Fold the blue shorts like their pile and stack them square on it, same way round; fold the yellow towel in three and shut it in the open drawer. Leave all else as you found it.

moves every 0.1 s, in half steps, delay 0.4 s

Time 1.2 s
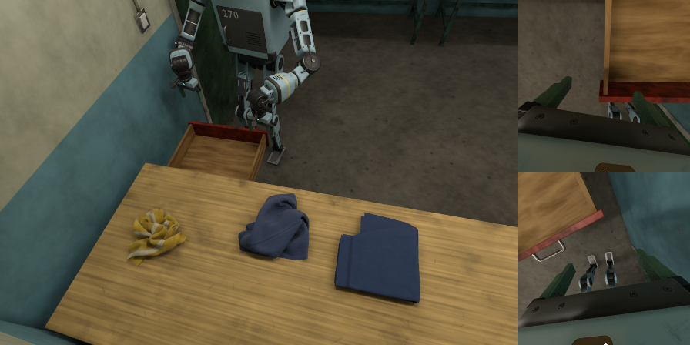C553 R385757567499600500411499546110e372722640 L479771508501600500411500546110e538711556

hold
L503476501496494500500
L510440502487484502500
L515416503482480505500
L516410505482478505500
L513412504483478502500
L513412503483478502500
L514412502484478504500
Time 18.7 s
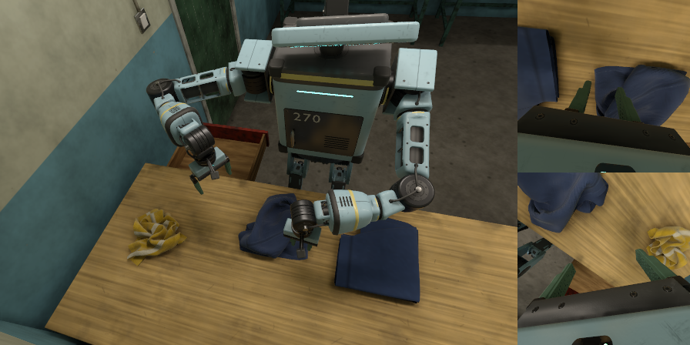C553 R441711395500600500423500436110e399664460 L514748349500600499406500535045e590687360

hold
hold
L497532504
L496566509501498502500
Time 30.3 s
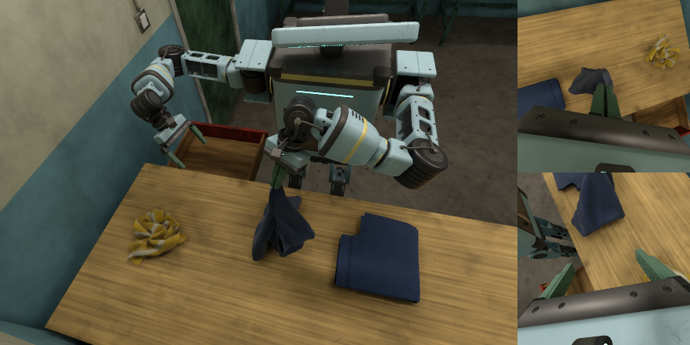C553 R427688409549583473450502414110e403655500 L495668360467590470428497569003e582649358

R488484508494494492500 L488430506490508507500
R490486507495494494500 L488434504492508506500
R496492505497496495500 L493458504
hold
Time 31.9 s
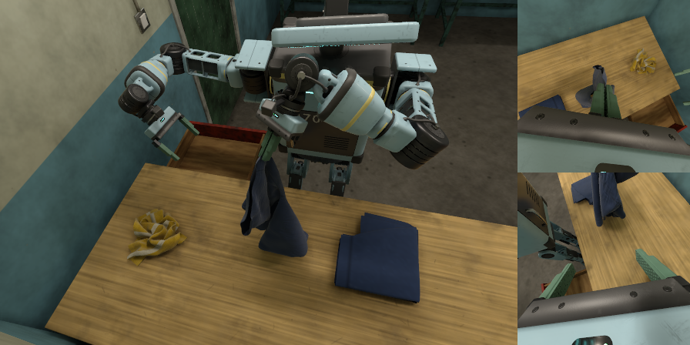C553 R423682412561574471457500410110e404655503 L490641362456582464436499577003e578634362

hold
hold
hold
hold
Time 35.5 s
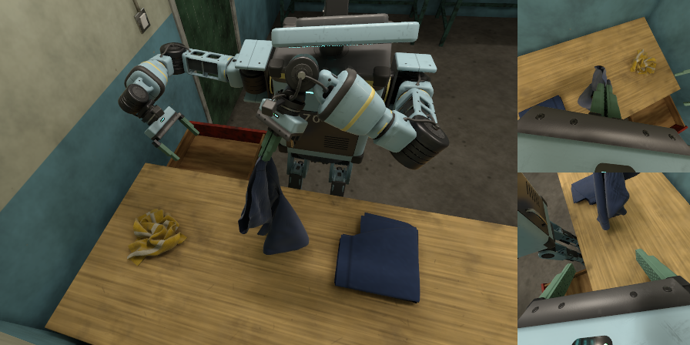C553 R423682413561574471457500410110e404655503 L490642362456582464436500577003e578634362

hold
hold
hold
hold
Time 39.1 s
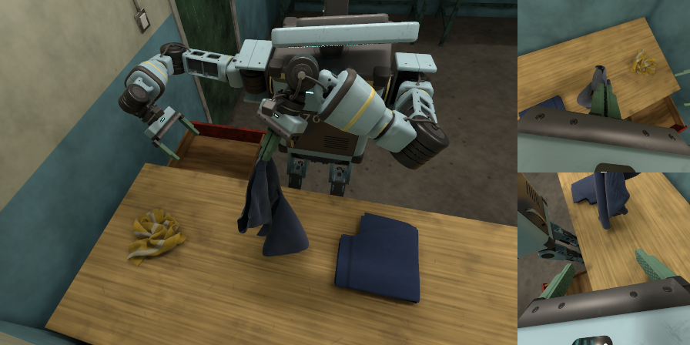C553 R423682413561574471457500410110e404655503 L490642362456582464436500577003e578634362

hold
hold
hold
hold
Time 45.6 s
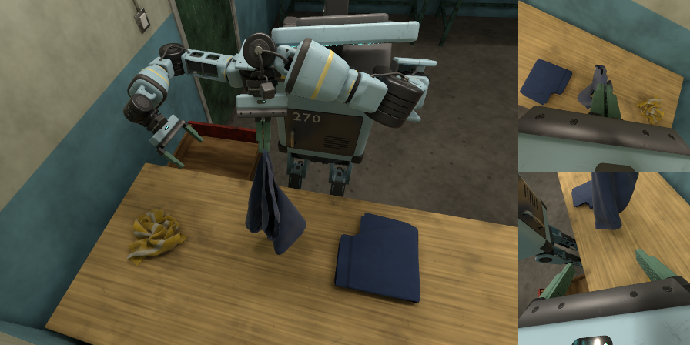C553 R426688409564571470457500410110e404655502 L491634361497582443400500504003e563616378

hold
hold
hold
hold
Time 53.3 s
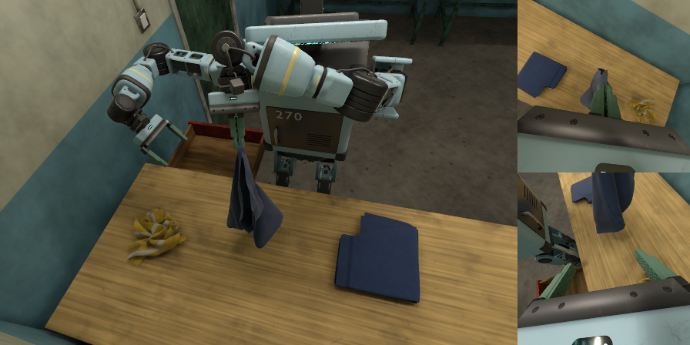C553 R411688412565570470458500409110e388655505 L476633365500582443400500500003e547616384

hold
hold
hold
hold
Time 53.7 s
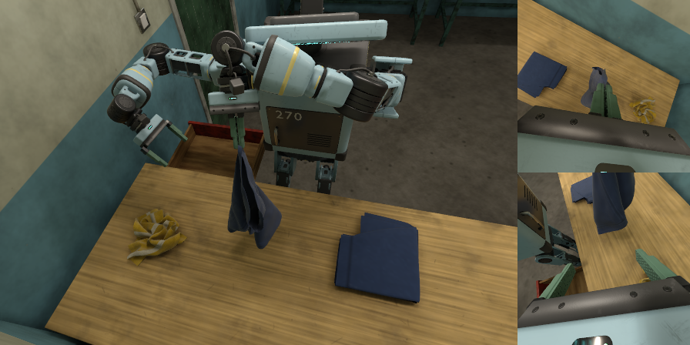C553 R411688412565570470458500409110e388655505 L476633365500582443400500500003e547616384

hold
hold
hold
R509506495503510505500 L502514499500502500500e509498495
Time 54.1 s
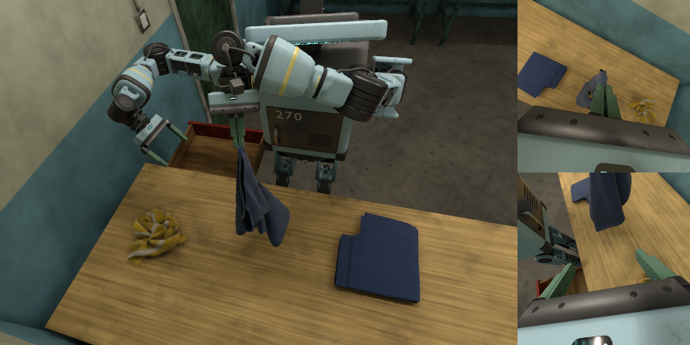C553 R411688412565570470458500409110e388655505 L476633365500582443400500500003e547616384

R520514490506520512500 L503532496e520498490
R524520490509524513500 L504542494503504501500e519498488
R522520491509524513500 L504542494504504500500e520498490
R520520490509524513500 L502540495504504500500e519496493
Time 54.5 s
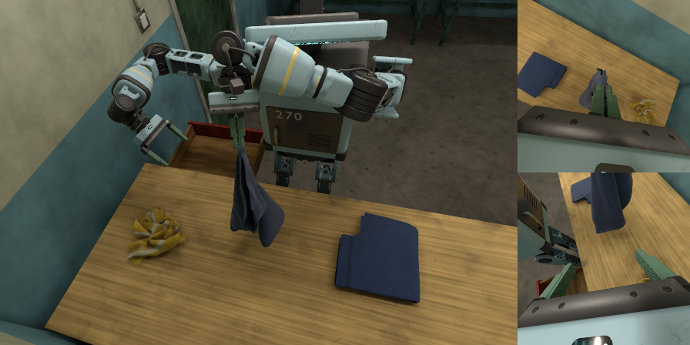C553 R411689412564571469457500410110e388655505 L476634365500582443400500500003e547616384

R520522490508522512500 L504542494504504500500e519494493
R521522489510520511500 L515542490504504500500e528494488
R521522489511518508500 L528538485504504500500e537496484
R521524489513516507500 L534536483504504500500e541502479
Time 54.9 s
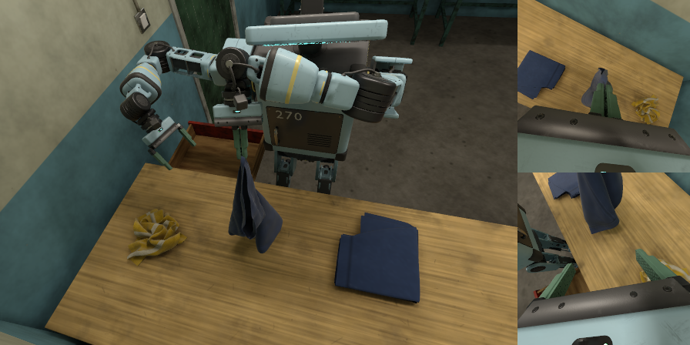C553 R416693410550579464442500419110e389654507 L477643363498583444400500503003e551615382

R522526491513516507500 L534538483506504499500
R520526490512516505500 L532540484506504499500
R520522490512516505500 L532538484504506498500
R522522491513516507500 L532538484504506498500
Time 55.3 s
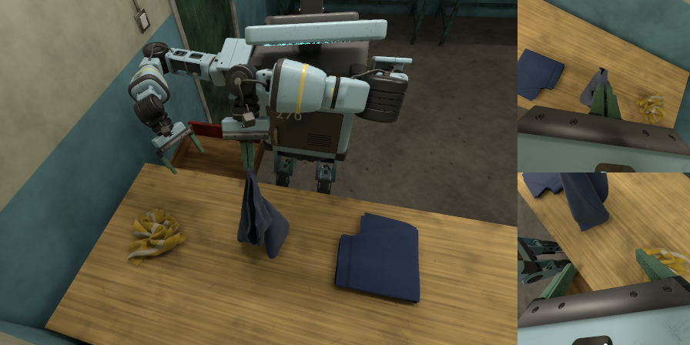C553 R421698408539585463430501429110e388654505 L481652361497584447400500506003e557614379

R522524491513518507500 L533538485506504499500
R522524491513518504500 L533538485506504499500
R520524490513516504500 L532538484506506499500
R520524490513516507500 L532538484506506499500
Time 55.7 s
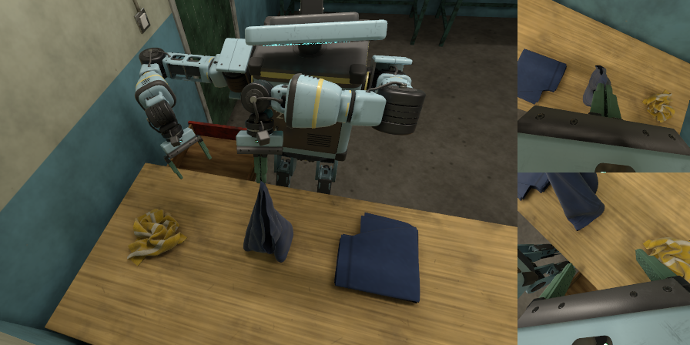C553 R425703405530590467422504438110e386656498 L488661357495586450401500510003e565618373

R522524491513516507500 L532538484504504498500e536516486
R522524491512516505500 L532540484504504498500e537516488
R520524492512516505500 L532538484504504500500e537524485
R520522492513516507500 L533536485506504499500e537536484
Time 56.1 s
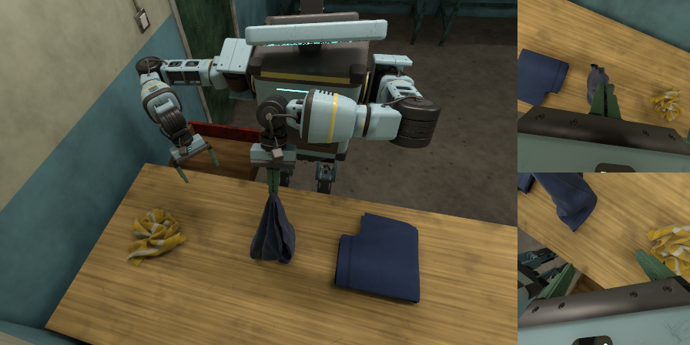C553 R430708403522594473414506449110e384659489 L495670354494589454401500514003e574624368

R522524491513516507500 L532538484506506499500
R522522491512516505500 L532536484504506500500
R520524492512516505500 L532540484504504500500
R520524492513516507500 L532538484504504498500
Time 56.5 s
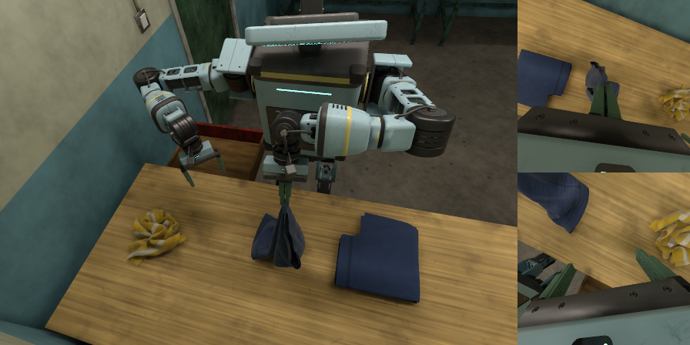C553 R435714401515597479408506461110e383663477 L502679350493590457401501517003e582628365

R522522491513516507500 L532538484504506498500
R522522491513516507500 L532538484506506499500
R523522493512516505500 L533540485506504499500
R523522493512516505500 L533538485504504500500
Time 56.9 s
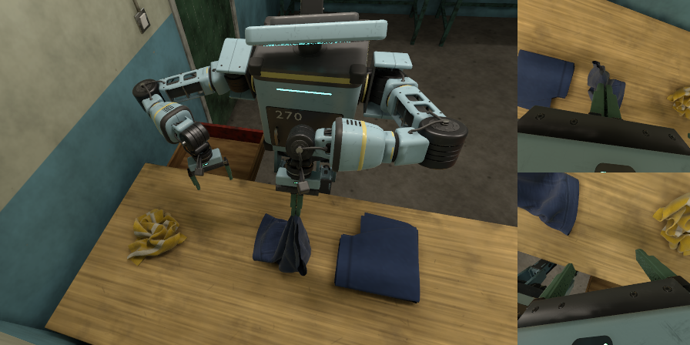C553 R440719399508599487404504474110e384668465 L510687346492592461402500521003e590636362

R519520493510516506500 L530536484504504500500
R511512495506510504500 L518522491
R504504498503502501500 L505506497
hold
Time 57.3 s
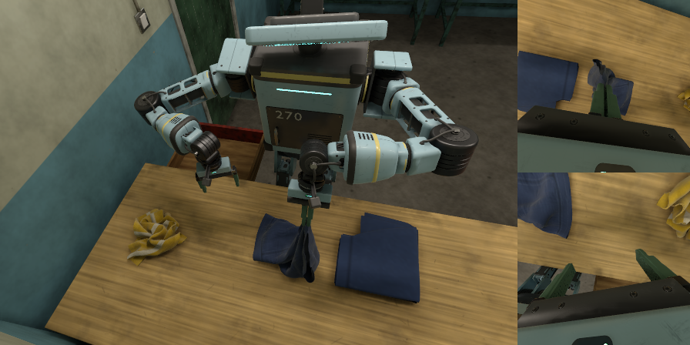C553 R445724397502600496401502486110e387672454 L517696343491593465403500524003e597642361

hold
L500500500500502500500
hold
hold
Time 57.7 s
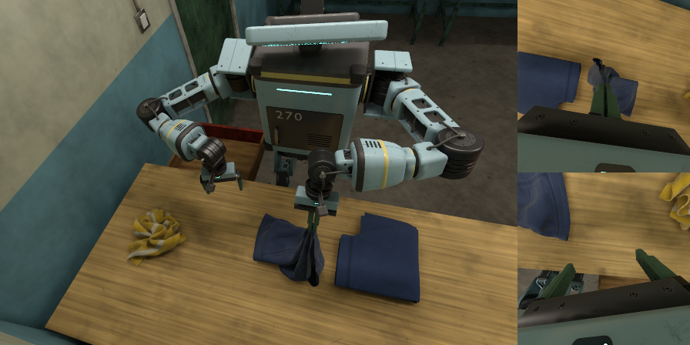C553 R447726396500600500400500492110e389674447 L520700341491594467403500526003e602645361

hold
hold
hold
hold
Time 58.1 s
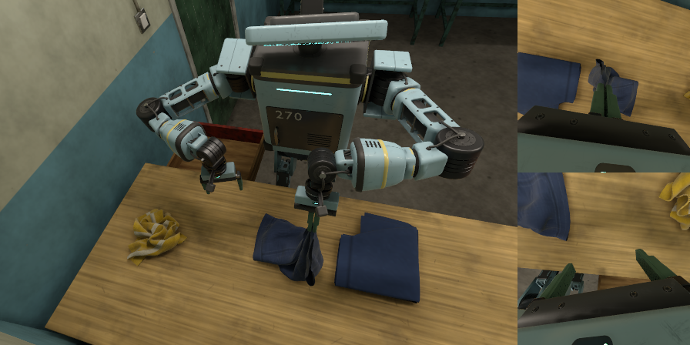C553 R447726396500600500400500492110e389674447 L520700341491594467404500527003e602645361

hold
hold
hold
hold
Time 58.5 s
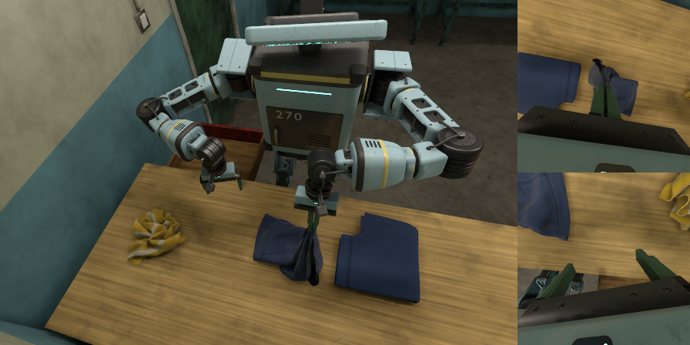C553 R447726396500600500400500492110e389674447 L520700341491594467404500527003e602645361

hold
hold
hold
hold
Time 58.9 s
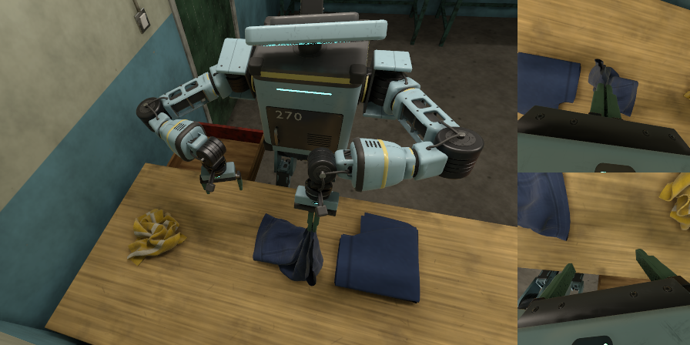C553 R447726396500600500400500492110e389674447 L520700341491594467404500527003e602645361

hold
hold
hold
R514512497500488500493
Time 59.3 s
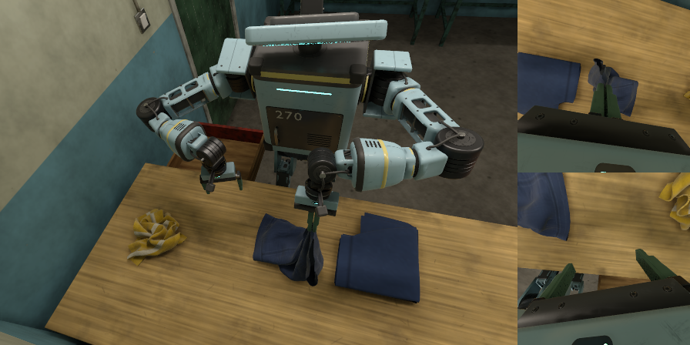C553 R447726396500600500400500492110e389674447 L520700341491594467404500527003e602645361

R527526495500474500487
R530530493500470500500e513512473
R530530493500470500493e513510473
R531528495500470500500
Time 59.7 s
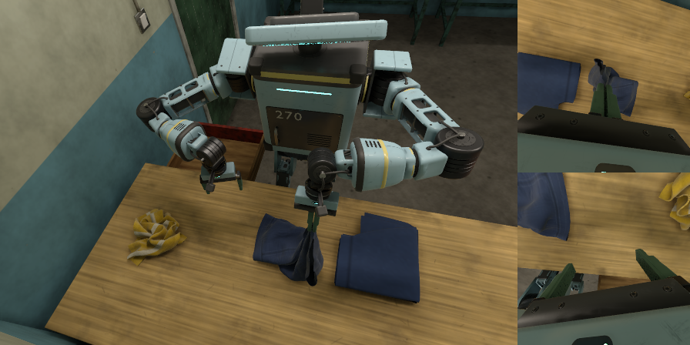C553 R447726396500600499400500491109e389674447 L520700341491594467404500527003e602645361

R531528495500470500493
R530530493500470500500
R530530493500470500494
R530528493500470500500
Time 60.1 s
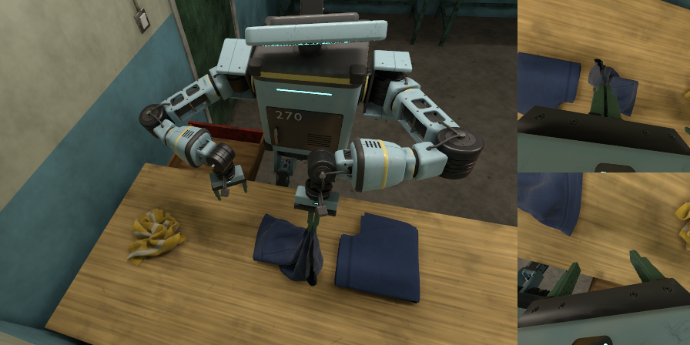C553 R454733395500600500405500468090e392677442 L520700341491594467404500527003e602645361

R530528493500470500493
R531530495500470500500
R531530495500470500493
R530528493500470500500
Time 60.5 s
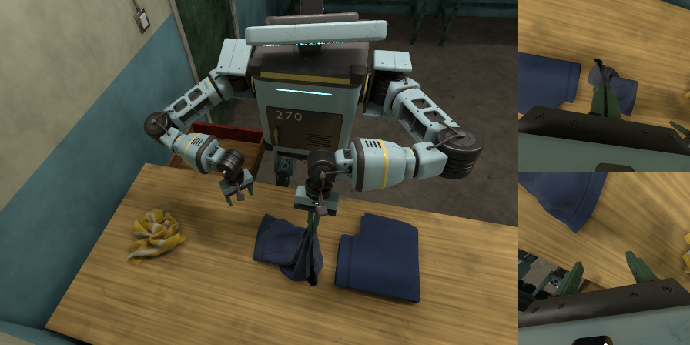C553 R461740394500600500415500447077e396681436 L520700341491594467404500527003e602645361

R530528493500470500494
R530530493499470498500
R531530495499470498493
R530528493500470500500
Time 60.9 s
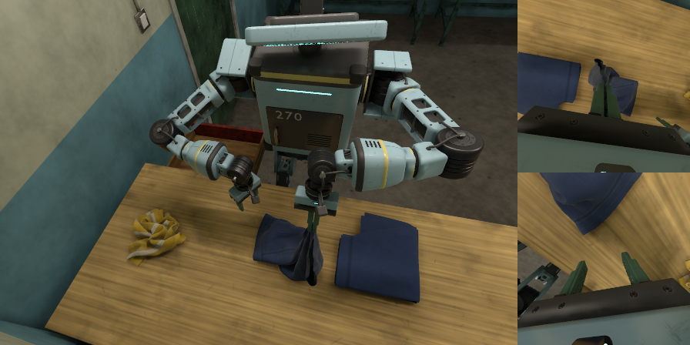C553 R468746392500600500430500429063e400685431 L520700341491594467404500527003e602645361

R529526494500474500500
R517516498500484500500
hold
R499500498
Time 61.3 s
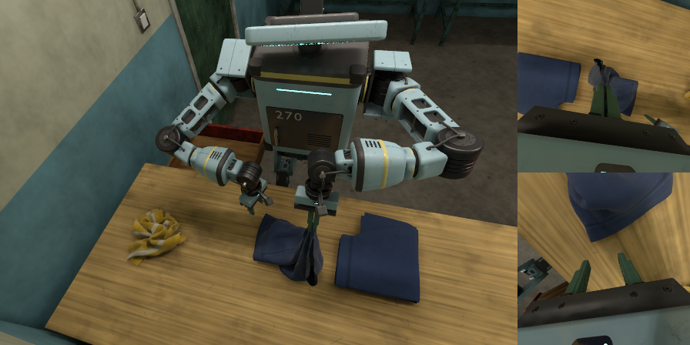C553 R475753391500600500448500414050e405689426 L520700341491594467404500527003e602645361

hold
R500500500
R502504499
R510520497
R518540495e520516490
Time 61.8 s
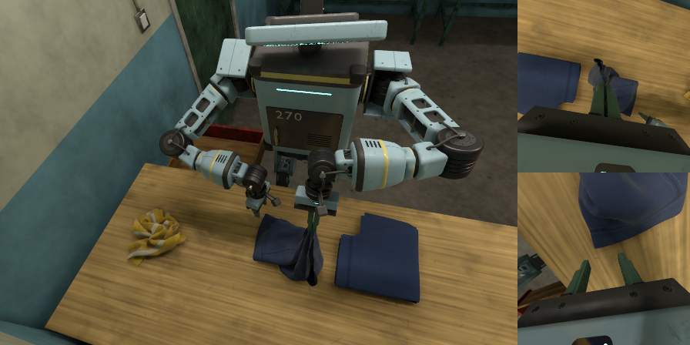C553 R478756390500600500457500410050e409691423 L520700341491594467404500527003e602645361

R523548493
R522546491
R513540495
R502532499
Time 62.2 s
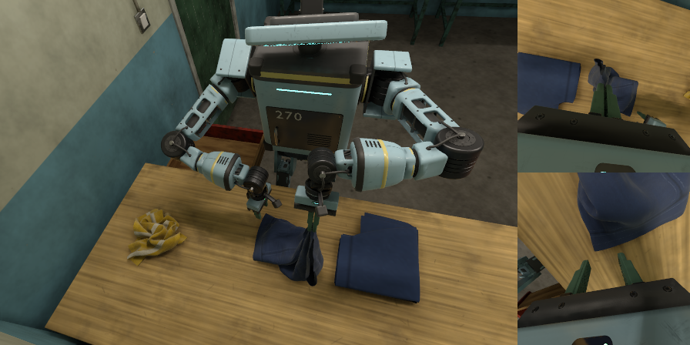C553 R479759390500600500457500410050e410692423 L520700341491594467404500527003e602645361

R500526500
R500524500
R500516500
hold
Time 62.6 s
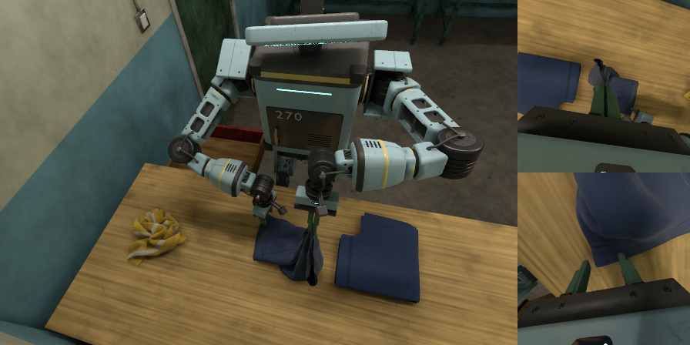C553 R483768389500600500457500410050e415696421 L520700341491594467404500527003e602645361

hold
hold
hold
hold
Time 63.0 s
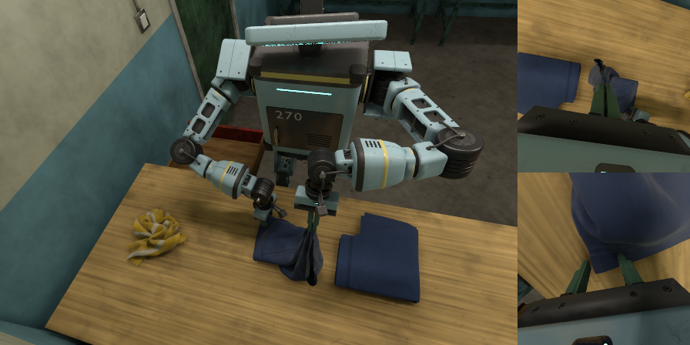C553 R483773389500600500457500410050e416699422 L520700341491594467404500527003e602645361

R501500502
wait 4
R500504500
R500506500
R500506500
R500506500
